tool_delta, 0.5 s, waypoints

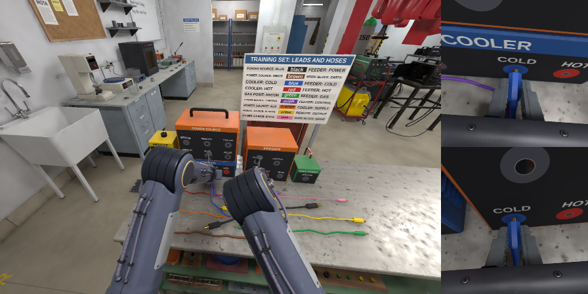R 170 637 601, 7 70 71, 99 1 -11, 15. L -40 640 622, 8 72 69, 99 0 -12, 15. Base. Camera 690, 0 59 81, 100 0 0

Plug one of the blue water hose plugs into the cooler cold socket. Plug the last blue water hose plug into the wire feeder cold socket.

R507501506500501500485 L508500506500501500485 B500500500
